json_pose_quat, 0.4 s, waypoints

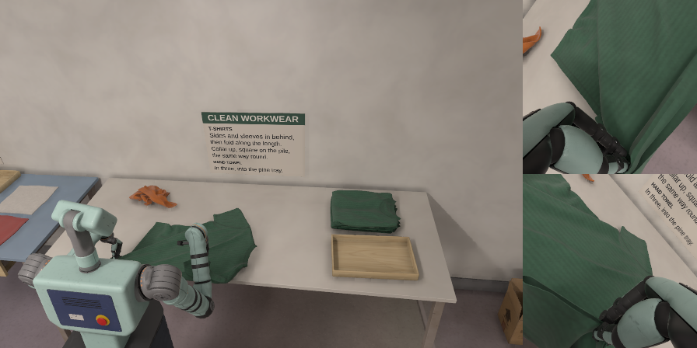R 431 -227 148, -17 0 -98, 98 0 -17, 0, tips 14 36 104, 19 42 105, 3 37 105. L 436 222 87, -41 8 -91, -89 17 42, 0, tips 12 -30 105, 18 -41 105, 3 -40 107. Base. Camera -823 -778 1449, 82 17 -55, 16 -98 -6
{"right": {"position": [0.431, -0.227, 0.148], "rotation": [0.061, -0.706, -0.703, 0.062], "gripper": 0.000, "thumb": [0.014, 0.036, 0.104], "index": [0.019, 0.042, 0.105], "middle": [0.003, 0.037, 0.105]}, "left": {"position": [0.436, 0.222, 0.087], "rotation": [0.136, 0.624, -0.751, -0.166], "gripper": 0.000, "thumb": [0.012, -0.030, 0.105], "index": [0.018, -0.041, 0.105], "middle": [0.003, -0.040, 0.107]}, "base": [0.000, 0.000, 0.000]}

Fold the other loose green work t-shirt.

{"right": {"position": [0.431, -0.227, 0.147], "rotation": [0.062, -0.706, -0.703, 0.062], "thumb": [0.019, 0.074, 0.077], "index": [0.013, 0.012, 0.086], "middle": [0.005, 0.024, 0.095]}, "left": {"position": [0.405, 0.223, 0.087], "rotation": [0.138, 0.623, -0.751, -0.168], "thumb": [0.019, -0.072, 0.079], "index": [0.014, -0.015, 0.089], "middle": [0.005, -0.024, 0.095]}, "base": [0.028, 0.000, 0.000]}
